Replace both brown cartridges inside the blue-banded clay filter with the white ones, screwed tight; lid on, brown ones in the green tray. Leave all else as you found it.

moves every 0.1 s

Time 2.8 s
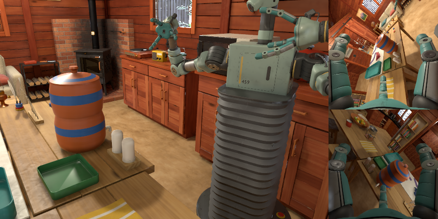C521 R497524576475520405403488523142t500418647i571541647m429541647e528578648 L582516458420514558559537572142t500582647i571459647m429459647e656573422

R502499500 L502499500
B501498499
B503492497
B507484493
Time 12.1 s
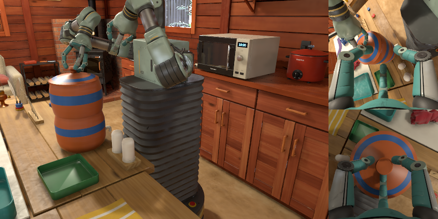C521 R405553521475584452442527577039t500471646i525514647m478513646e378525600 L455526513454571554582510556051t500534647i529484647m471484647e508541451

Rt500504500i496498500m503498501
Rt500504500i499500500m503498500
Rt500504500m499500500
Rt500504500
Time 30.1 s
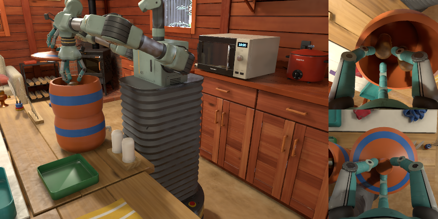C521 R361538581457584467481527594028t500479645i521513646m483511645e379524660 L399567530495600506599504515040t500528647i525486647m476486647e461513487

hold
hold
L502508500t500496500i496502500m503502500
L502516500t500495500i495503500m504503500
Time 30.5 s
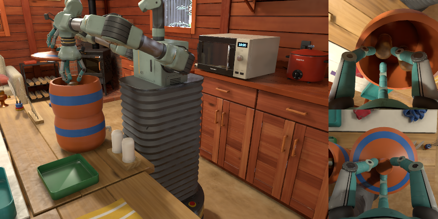C521 R361538581457584467480527594028t500479645i521513646m483511645e379524660 L399568530495600507599504513037t500526647i523487647m477487647e461513487

L502517499500497500500t500495500m504503500
L502510499500491500500t500496499i495503498m505503498
L502505499501472498500t500495498i492504497m507504497
L502505500502451496500
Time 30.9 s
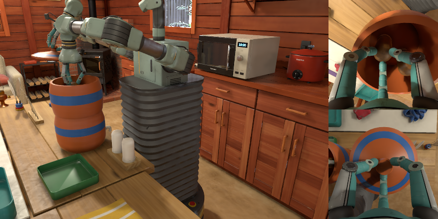C521 R362538582457584467480527594028t500479645i521513646m483511645e379524660 L399570530495600506596503528032t500523646i522489647m480487646e461515486

L501505500504434495500i491504497e495512498
L502505500504426495500i490503497m505505498e495513498
L502505499504423495500i492503497m506504498e494514498
L502505499504422494500
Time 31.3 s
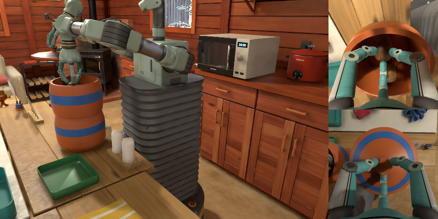C521 R361538581457584467480527594028t500479645i521513646m483511645e379524660 L399570530494600506559498581031t500523646i522490646m480488646e460517485

L502505499504422494500
L502505500504422494500
L502505500504422494500
L502505500504422495500t500496499
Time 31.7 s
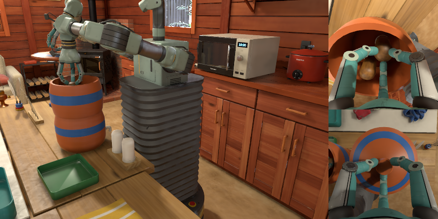C521 R362538581457584467480527594028t500479645i521513646m483511645e379524660 L399570529495600506470492595030t500522646i522492645m479489646e459519485

L502505500504422495500e494515499
L502505500504422494500e494516499
L502505500504422494500e493516500
L502505500505422494500e494516499
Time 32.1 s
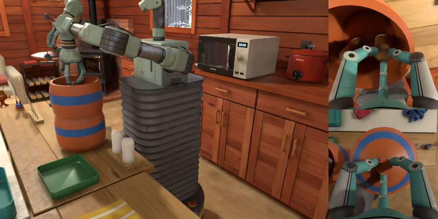C521 R362538581457584467480527594028t500479645i521513646m483511645e379524660 L399570529495600506409493542029t500522646i521492645m479489646e458522485

L502505500504422494500e494517499
L502505500504422495500
L501505500504422495500
L501505500504422495500
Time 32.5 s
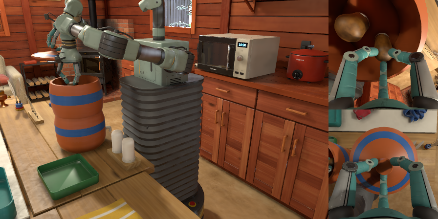C521 R362538582457584467480527594028t500479645i521513646m483511645e379524660 L399570530495600506408497461029t500521645i520490645m479488646e457525484

L501505500505422495500
L501506500505422495500
L501506499505422495500e494521500
L501506499505422495500e493522501
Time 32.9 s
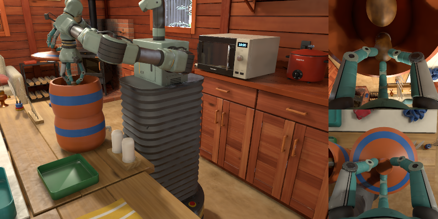C521 R362538582457584467480527594028t500479645i521513646m483511645e379524660 L399570530495600506466504406029t500520645i520490645m480487646e456529484

L502506499505422495500e493523501
L502506499504422494500e493523502
L502506499504422494500e491523504
L502506500504422494500e495519502
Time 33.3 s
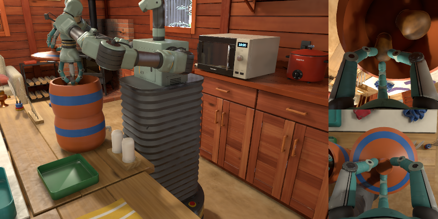C521 R361538582457584467481527594028t500479645i521513646m483511645e379524660 L399570530495600506547508412029t500519644i521489646m480485646e454534485

L502506500505422495500e495515502
L502506499504423495500e497516501
L502506499504429495500
L501506499504435495500
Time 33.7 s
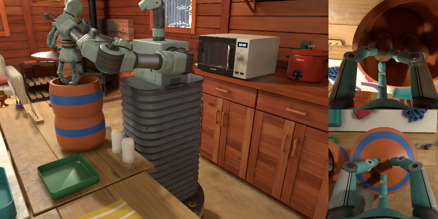C521 R362538582457584467480527594028t500479645i521513646m483511645e379524660 L399570530495600506596507472029t500520645i522490646m481485646e453538485

L502506499503445496500
L502506499503462497500
hold
hold
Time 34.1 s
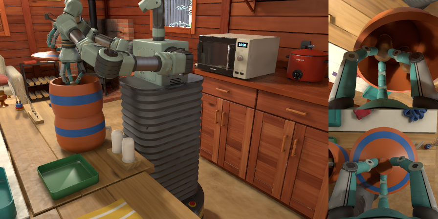C521 R361538582457584467481527594028t500479645i521513646m483511645e379524660 L399570530494600506599505511029t500520645i522491646m482485645e451542486

hold
hold
L502497500500501499500
L502489499500507500500t500499500i493501498m503505499
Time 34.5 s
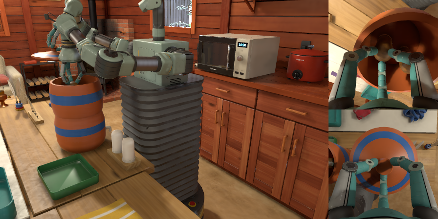C521 R362538581457584467480527594028t500479645i521513646m483511645e379524660 L399570530495600506599505513029t500520645i522490646m482485645e451542487

L502487499499526501500t500504501i498498499m498503500
L503489499498548503500t500508501i504496501m495499501
L503493501497565504500i507495502m493497502
L503496501496573505500t500505501
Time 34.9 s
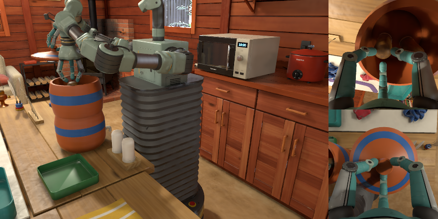C521 R361538581457584467480527594028t500479645i521513646m483511645e379524660 L399567529495600506593507464037t500527646i523487646m477487646e452537486

L502498501497576505500
L502499500497577505500
L502499499497577505500
L502499499496577505500
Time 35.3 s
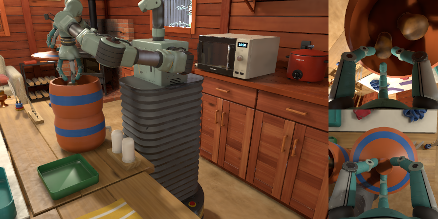C521 R361538581457584467481527594028t500479645i521513646m483511645e379524660 L399567530495600507546508411040t500529647i524486647m476486647e454532485

Rt500524487i458478463m540481466 L502498500496577505500
L502498500496577505500
L502498500497577505500e502490501
Ri459478464 L502499500497577505500
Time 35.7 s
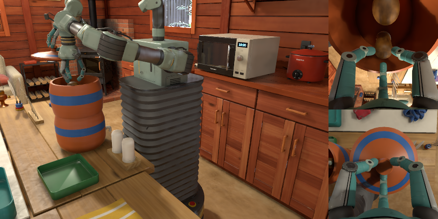C521 R361538581457584467480527594028t500479645i521513646m483511645e379524660 L399567530496600506465504406040t500529647i524486647m476486647e456526485

L502499499497577505500
L502499499497577505500
L502499499496577505500
L502498500496577506500
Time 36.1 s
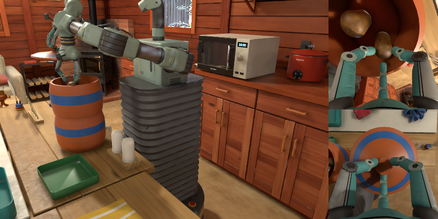C521 R361538581457584467480527594028t500479645i521513646m483511645e379524660 L399567529496600506404498472040t500529647i524486647m476486647e457523485

L502498500497577506500
L502498500497577505500
L502499500497577505500
L502499500496577505500e500494503
